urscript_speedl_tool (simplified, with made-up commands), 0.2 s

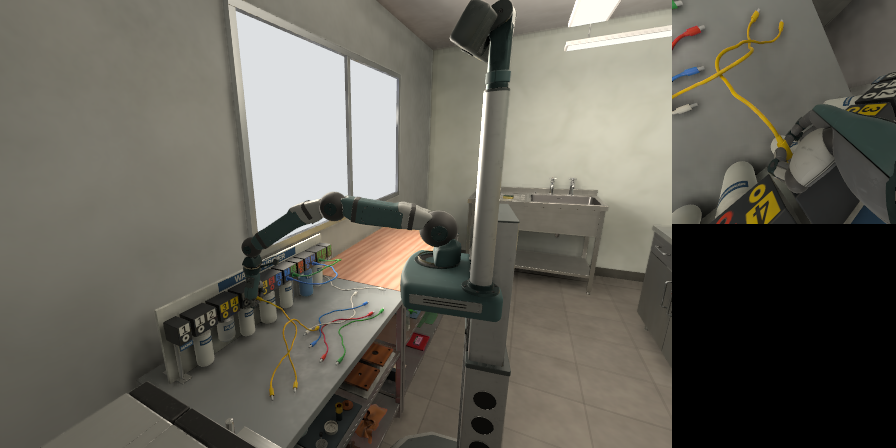R -327 597 1152, 6 79 60, -27 60 -75, 0, tips 22 38 105, 18 59 107, 6 46 63. Base. Camera 768, -1 25 97, 100 4 0

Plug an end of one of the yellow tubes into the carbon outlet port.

speedl(in_tool([-0.012, -0.002, -0.002, 0.03, -0.53, 0.01]), a=5)
rq_move(255)
set_thumb([0.000, 0.000, 0.000])
set_index([0.000, 0.000, 0.000])
set_middle([0.000, 0.000, 0.000])
set_base([0.000, 0.000, 0.00])
